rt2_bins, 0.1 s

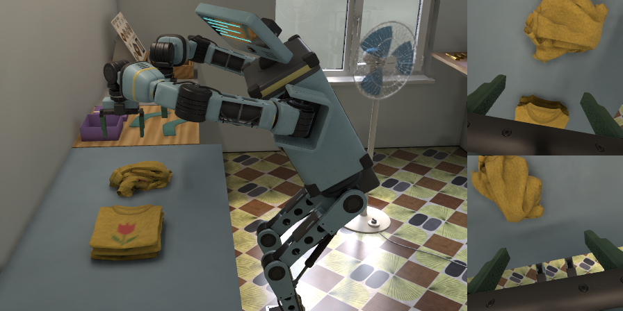R 498 -35 255, 0 0 -100, 0 -100 0, 110. L 626 144 232, 0 2 -100, -100 0 0, 110. Base. Camera 349 1770 853, -5 -92 -40, -100 5 0

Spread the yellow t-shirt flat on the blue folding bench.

0 128 128 128 128 128 128 0 128 128 125 128 128 128 7 128 128 128
